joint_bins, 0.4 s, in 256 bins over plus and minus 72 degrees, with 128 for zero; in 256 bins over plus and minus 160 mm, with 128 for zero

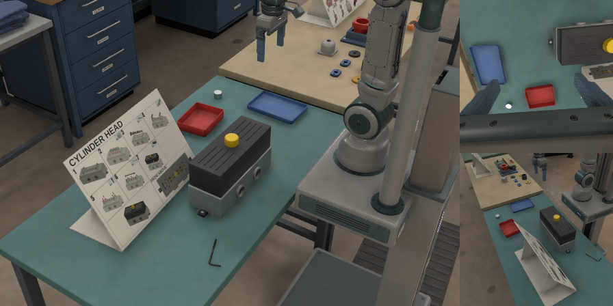R joints 5 -6 -2 113 0 73 -6, 412 -29 379, 0 0 -100, 0 100 0, 110. Torso joints 554. Camera -289 1296 1144, 43 -66 -61, -84 -54 0

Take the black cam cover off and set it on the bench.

123 129 132 133 128 123 117 255 128
